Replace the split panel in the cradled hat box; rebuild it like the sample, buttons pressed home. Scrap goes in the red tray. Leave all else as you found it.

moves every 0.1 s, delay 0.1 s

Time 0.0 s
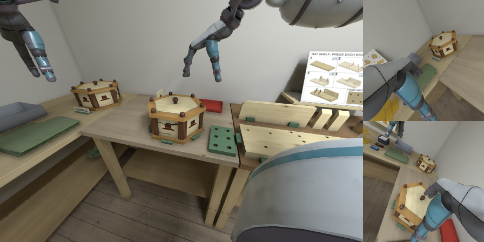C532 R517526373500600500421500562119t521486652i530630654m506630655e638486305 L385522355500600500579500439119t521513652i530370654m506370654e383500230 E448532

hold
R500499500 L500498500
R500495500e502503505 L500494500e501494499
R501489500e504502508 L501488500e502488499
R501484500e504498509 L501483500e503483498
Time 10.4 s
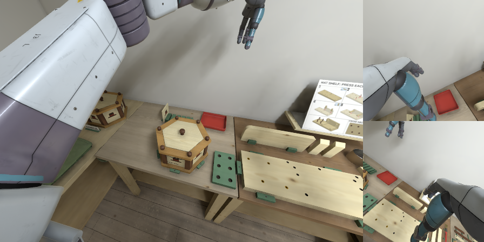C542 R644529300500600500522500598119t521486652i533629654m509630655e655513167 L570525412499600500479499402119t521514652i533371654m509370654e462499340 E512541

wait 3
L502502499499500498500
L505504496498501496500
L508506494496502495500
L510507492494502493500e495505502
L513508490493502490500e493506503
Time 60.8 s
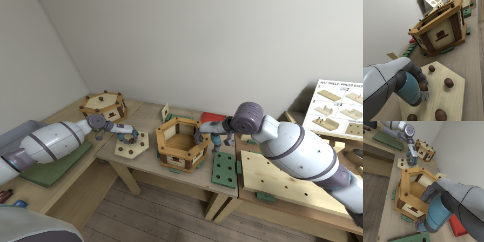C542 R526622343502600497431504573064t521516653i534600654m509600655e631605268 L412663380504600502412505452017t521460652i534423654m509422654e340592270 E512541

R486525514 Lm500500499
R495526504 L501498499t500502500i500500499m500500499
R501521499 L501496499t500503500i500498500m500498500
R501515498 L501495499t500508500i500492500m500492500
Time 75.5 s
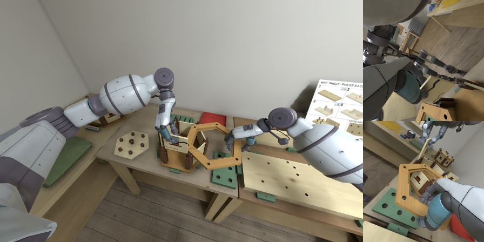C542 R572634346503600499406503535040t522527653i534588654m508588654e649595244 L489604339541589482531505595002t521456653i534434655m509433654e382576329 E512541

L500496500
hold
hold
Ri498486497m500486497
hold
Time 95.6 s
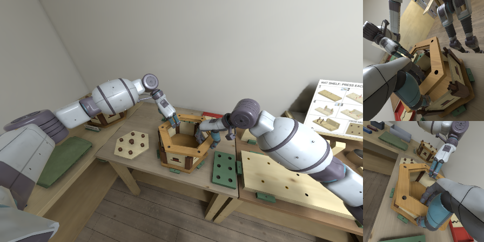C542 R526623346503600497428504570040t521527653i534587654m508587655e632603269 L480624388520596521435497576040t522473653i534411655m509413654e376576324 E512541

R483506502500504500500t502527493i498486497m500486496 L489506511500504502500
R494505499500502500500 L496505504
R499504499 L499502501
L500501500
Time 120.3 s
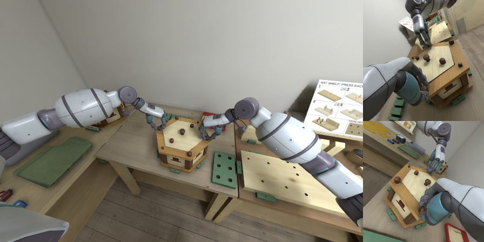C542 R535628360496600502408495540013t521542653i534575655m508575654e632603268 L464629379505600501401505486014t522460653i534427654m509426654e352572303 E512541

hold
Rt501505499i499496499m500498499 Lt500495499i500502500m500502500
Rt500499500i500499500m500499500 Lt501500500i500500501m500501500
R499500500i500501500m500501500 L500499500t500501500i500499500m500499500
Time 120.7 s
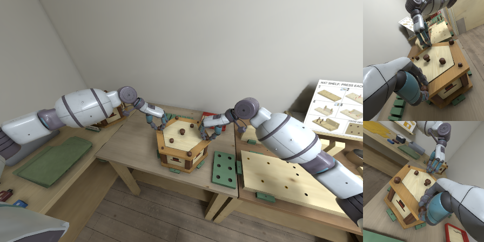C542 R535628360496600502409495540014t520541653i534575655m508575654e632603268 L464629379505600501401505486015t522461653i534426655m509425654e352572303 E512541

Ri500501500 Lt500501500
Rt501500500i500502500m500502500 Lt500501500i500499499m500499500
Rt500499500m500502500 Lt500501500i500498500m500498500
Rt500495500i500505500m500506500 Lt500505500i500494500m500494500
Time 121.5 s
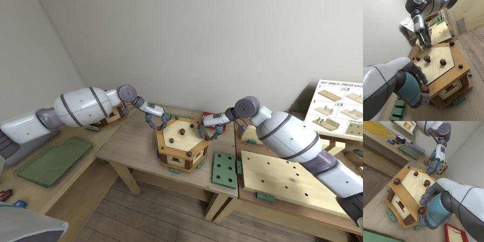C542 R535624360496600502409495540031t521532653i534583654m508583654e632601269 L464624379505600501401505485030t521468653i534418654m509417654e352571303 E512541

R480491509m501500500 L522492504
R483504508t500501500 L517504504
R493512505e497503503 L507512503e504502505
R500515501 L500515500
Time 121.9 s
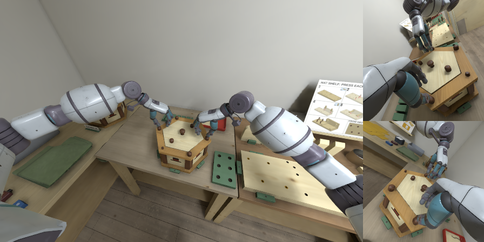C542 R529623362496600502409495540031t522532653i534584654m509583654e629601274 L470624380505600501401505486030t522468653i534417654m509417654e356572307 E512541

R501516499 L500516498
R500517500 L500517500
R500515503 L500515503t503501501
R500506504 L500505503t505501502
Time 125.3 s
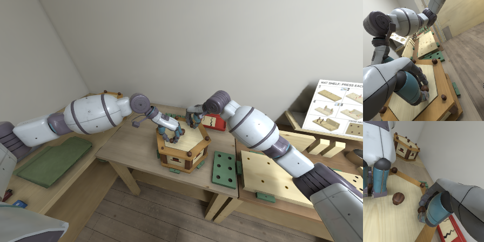C542 R516628385497600504442495581017t521539653i534577655m509576654e613606287 L484628355505600500400505503016t522461653i534424655m509425655e356575307 E512541

R500501501i500501500m500496500 Lt500496499i499501499m500501499
Rt500501500i499498500m499500500 Lt501492497i499503498m500502498
Rt500506499i499495499m499499499 Lt501489497i499505499m499504498
Rt501511498i499494499m500498499
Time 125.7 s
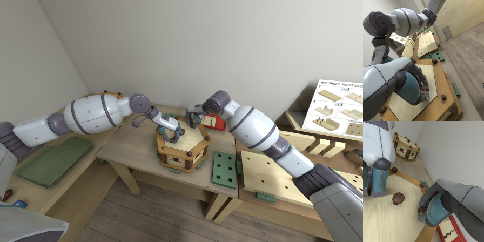C542 R516628385497600504442495581016t521538653i534576655m509573654e613606287 L484628355505600500400505503014t522460653i533425654m509425654e356575307 E512541

R500501500t501512497i499494498m500496498 Lt501491498
R501499501 L499498500m500504499
R505491505i499493498m500496498 L494490495i500506498
R511482511 L488483489
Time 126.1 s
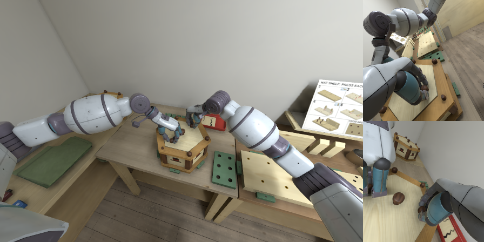C542 R516627385497600504442495581013t521541653i534576655m509572654e613606287 L483627354505600500400505503014t522459653i533424655m509425654e355574306 E512541

R520485519 L478486480
R525496523 L473495474
R520503519 L478503479
R512503511 L488504489
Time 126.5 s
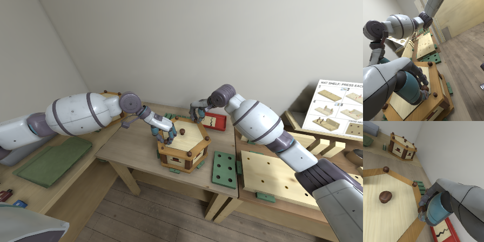C542 R525623393497600504442495581013t521541653i534576655m509572653e614602289 L474623346505600500400505502013t522459653i534425655m509426654e346569296 E512541

R505505505 L496505496
R502505502 L499504499
hold
hold
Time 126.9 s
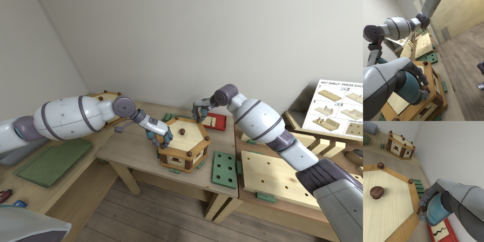C542 R526625395497600504442495581013t521541653i534576655m509572653e614602288 L472624344505600500400505502013t521459653i534425655m509426654e345569294 E512541

hold
hold
R501502500 L500501500
R501503499 L500502500
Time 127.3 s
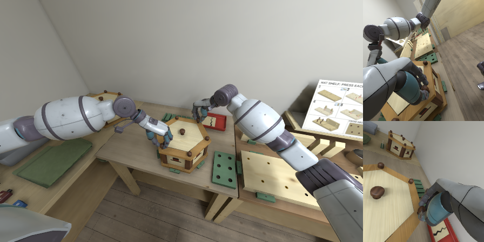C542 R526625395497600504442495581013t521541653i534576655m509572653e614602288 L472624344505600500400505502013t521459653i534425655m509426654e345569295 E512541

R500505499 L500505500e499498500
R500507499 L500508500
R500509500e501500499 L500508500
R500508500 L500508500
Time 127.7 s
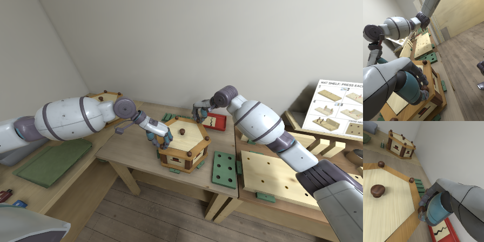C542 R527627394497600504442495581013t521541653i534576655m509572653e615603287 L472627344505600500400505503013t521459653i534425655m509426654e345569295 E512541

R500505500
Rt502507498i499494498m500499500 L500502500
Rt503508498m500498500
Rt503509498i499493498
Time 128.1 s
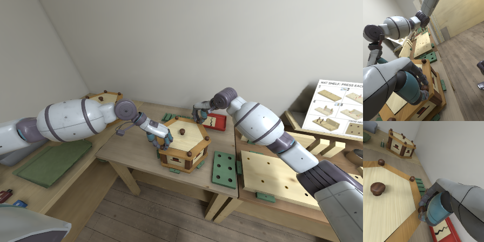C542 R527628395497600504442495581013t521541653i534575655m509573654e615603287 L472628344505600500400505503013t521459653i534425655m509426654e345569295 E512541

Rt502507498i499495498 Lt501494498i499504499m500502499
Rt500502500i500498500m500499500 Lt500498500i500501500m500501500
R500500500t500499500i500501500m500501500 L500500500t500501500i500499500m500499500
L500499500
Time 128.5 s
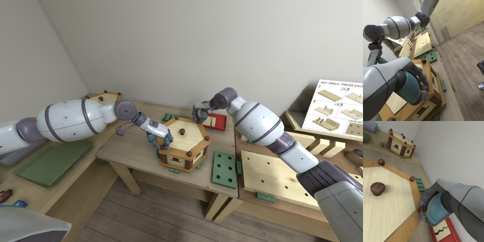C542 R527628395497600504442495581014t521540653i534576655m509573654e615603287 L472628344505600500400505502014t521460653i535425655m509426654e345569295 E512541

Rt500499500i500501500m500501500 Lt500501500i500499500m500499500
Rt500499500i500501500m500502500 Li500499500m500499500
Rt500497500i500503500m500504500 Lt500503500i500497500m500496500
Rt501493500i499507500m500510500 Lt500507500i499492500m500491500
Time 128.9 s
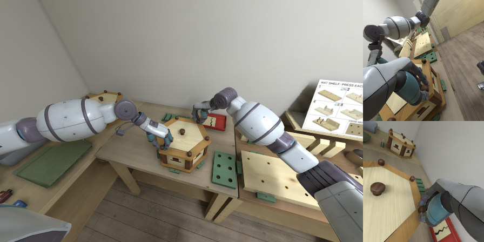C542 R527628394497600504442495581017t520538653i534578655m509575654e615603287 L472628344505600500400505502017t521461653i535423655m509425654e345569295 E512541

R499498500t501494500i499506500 L500498500t500506500i499494500
R500489500t501497500m500505500 L500490500m500496500
R499481502i500500499 L502482500
R492482510 L513483499
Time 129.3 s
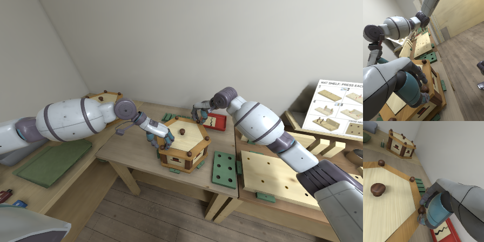C542 R527625394497600504442495581030t521533653i533584655m509583654e615601288 L472625344505600500400505502030t521467653i534417655m509417654e345568295 E512541

R486491518 L523492498
R489504515 L518504500
R496512507 L507511502
R499515500 L500514501
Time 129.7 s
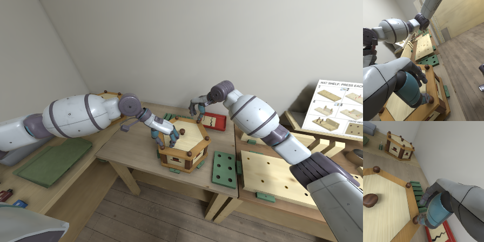C542 R523623400497600504442495581030t521532653i534583654m509583654e610600293 L479623344505600500400505503031t521468653i534416655m509417654e349571299 E512541

R499517499 L500516499
R500518501 L500517500
R500516503 L501515502
R500507504t504496502 L501506504t504500501
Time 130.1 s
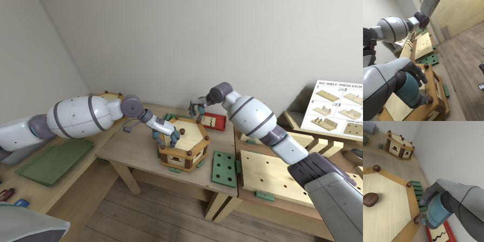C541 R523624402497600504442495581027t519536652i534583654m509583654e609601296 L479624346503600501400503502030t518467652i534416655m509417654e350572303 E512541

R500495504 L500494503t505501502
R500478503t504495502 L500480503t505501502e495490498
R505462499t504496502 L497467500
R523455492t500499500 L482463494t500499500
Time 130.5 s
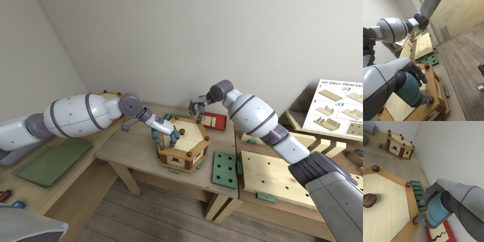C542 R523618399497600503442496581031t523532654i534583654m509583654e611597293 L479618343504600500400504503031t523468654i534416655m509417654e348567299 E512541

R542464485t499502499 L466467489t499499499
R549472485t498502499e533484481 L455472489
R544477488e529484482 L453477490
R531486493 L458484492
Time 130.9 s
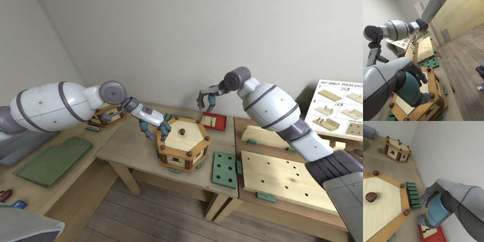C542 R539603395497600505442494581030t522532653i534583654m509583654e623590288 L464605341505600501400505502030t522467653i534416655m509417654e337557286 E512541

R519493496 L467488494
R509498498 L478493496
R505499500 L487496498
R502501500 L494499499
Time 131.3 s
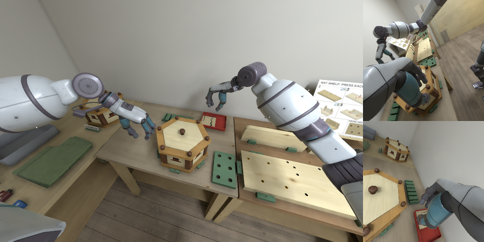C542 R547599393497600505442494581030t522533653i534583654m509583654e626589286 L452600338506600500400506502030t522467653i534416655m509417654e333551276 E512541

L497500500
hold
hold
hold
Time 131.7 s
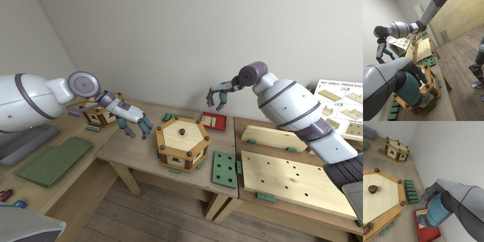C542 R547600393497600504442494581030t522533653i534583654m509583654e626589286 L451600338505600500400505502030t522467653i534416655m509417654e332551276 E512541

hold
hold
hold
L500500500
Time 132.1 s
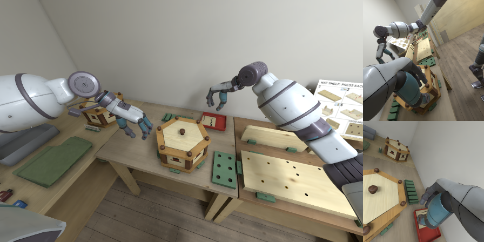C542 R547600393497600504442495581030t522533653i534583654m509583654e626589286 L451600338505600500400505502030t522467653i534416655m509417654e332551276 E512541

hold
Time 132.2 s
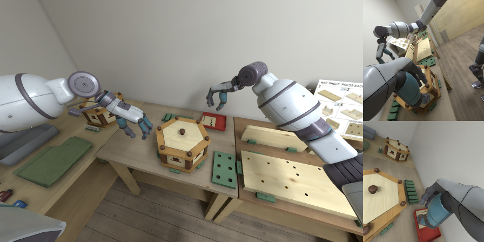C542 R547600393497600504442495581030t522533653i534583654m509583654e626589286 L451600338505600500400505502030t522467653i534416655m509417654e332551276 E512541

hold
R500500500
done
